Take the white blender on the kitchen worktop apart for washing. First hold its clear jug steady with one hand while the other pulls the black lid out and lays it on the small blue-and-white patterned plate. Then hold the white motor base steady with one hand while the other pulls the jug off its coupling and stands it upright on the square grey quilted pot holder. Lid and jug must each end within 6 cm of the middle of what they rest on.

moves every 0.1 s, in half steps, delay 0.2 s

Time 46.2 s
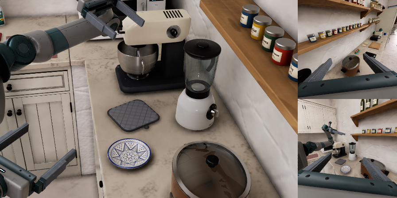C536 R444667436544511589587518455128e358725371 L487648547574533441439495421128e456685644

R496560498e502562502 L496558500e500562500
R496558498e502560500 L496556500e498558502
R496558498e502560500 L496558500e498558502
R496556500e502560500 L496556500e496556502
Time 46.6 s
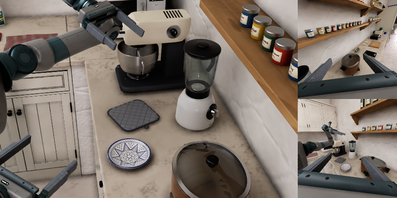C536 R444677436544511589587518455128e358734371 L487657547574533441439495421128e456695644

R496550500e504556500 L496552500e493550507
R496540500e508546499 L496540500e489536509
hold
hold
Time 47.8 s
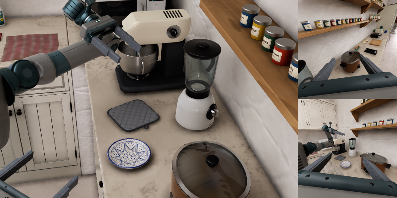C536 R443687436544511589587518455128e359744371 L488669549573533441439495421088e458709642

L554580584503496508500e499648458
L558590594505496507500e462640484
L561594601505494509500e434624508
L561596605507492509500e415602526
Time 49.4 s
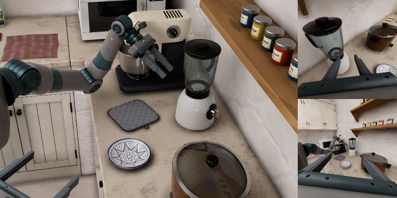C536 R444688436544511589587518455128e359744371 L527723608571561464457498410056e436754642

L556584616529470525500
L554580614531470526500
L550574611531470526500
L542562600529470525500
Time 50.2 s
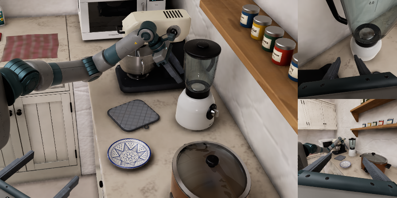C536 R444688436544511589587518455128e359744371 L542746639556582503481516403056e437741648

hold
L500498504502498500500
L498496500
hold
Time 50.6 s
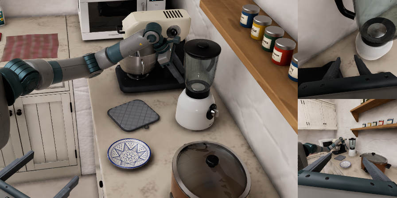C536 R444688436544511589587518455128e358744371 L544748642554584508484519403056e438739648

hold
hold
hold
L496494498
L494494499
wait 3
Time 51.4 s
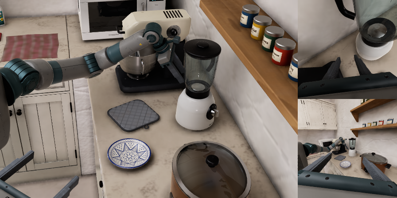C536 R444688436544511589587518455128e359744371 L544748642554584508484519403056e438739648

hold
L504500502498500504500
L510506503495500507500
L525514507490500515500
L536524512485500522500
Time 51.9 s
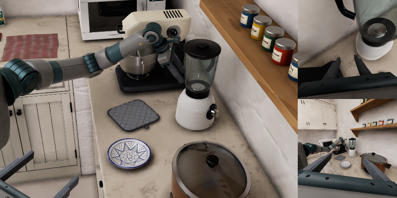C536 R444688436544511589587518455128e359744371 L544748642553585507484518403056e439738649

L546532517479498527500
L548536516477498529500
L544534515479498525500
L535532510484500520500
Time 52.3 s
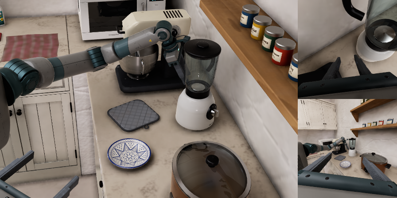C536 R444688436544511589587518455128e358744371 L552754644539592498482505402056e446726648

L529532505486500514500e534382496
L523532503487500512500
L519528504489500507500
L513526507493498505500
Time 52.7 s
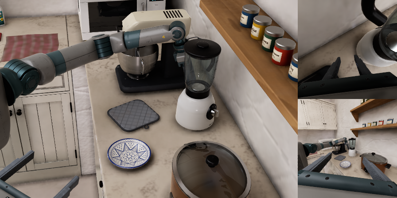C536 R444688436544511589587518455128e358744371 L557759644531595491482497402056e452709647

L513524505493498505500
L514526498493500505500
L517532492493502505500
L518542484490502503500e558474445
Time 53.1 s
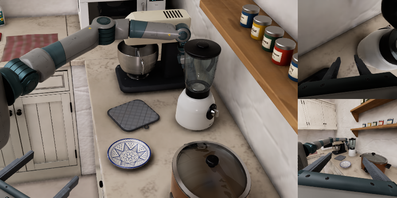C536 R444688436544511589587518455128e358744371 L559763645528595487482492402056e456691643

L520550481490502503500e559494440
L520556479490502503500e559508436
L520554479490502501500e559524440
L516548482492502501500
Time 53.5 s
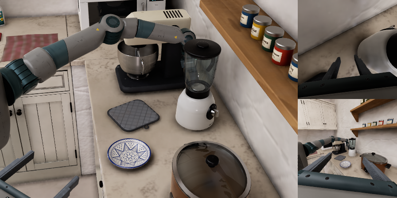C536 R444688436544511589587518455128e358744371 L563771643525595482482487403056e465688635

L510536487494502501500
L505520491
hold
hold
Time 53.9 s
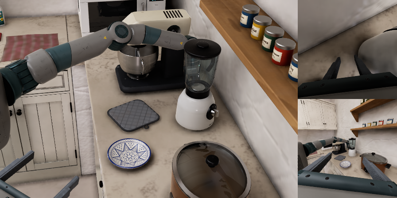C536 R444688436544511589587518455128e358744371 L566778641524595479481483403056e471692628

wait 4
L494496499
R496498498
L492496499
hold
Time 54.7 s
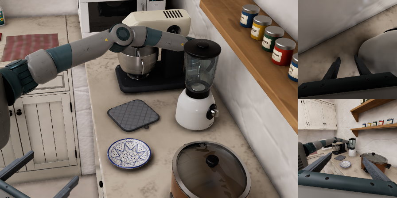C536 R444688436544511589587518455128e358744371 L566778641524595478481483403056e471693628

hold
hold
hold
L495496493
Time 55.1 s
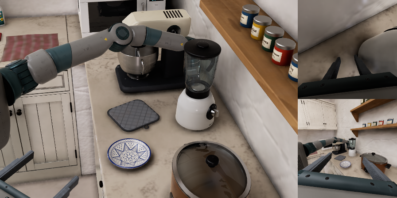C536 R444688436544511589587518455128e358744371 L565778641524595478481483403056e471692628

L492496485
L491496477
L490494471
L488496467
L487496461
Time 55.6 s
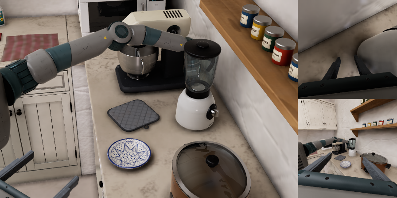C536 R444688436544511589587518455128e358744371 L565778638524595479481483403055e470691630

L486496451
L483496444
L486496433
L485496427
